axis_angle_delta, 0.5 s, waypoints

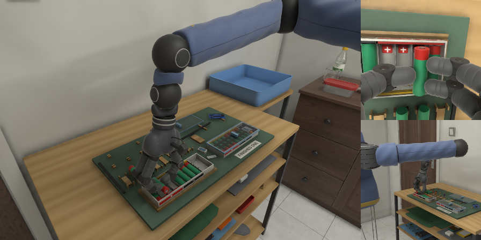R 649 30 46, -8 20 -98, 6 98 20, 11, tips 0 -18 159, 15 16 161, -15 16 161. Base. Camera 288 308 520, 61 -61 -50, -70 -71 1

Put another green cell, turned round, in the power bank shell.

position: -0.1 0.1 -1.2; rotation: 0.01 -1.00 -0.06 4.1; gripper: 0.0; thumb: 0.0 0.5 -0.3; index: 0.0 -0.4 -0.2; middle: 0.0 -0.4 -0.2
base: 0.0 0.0 0.0
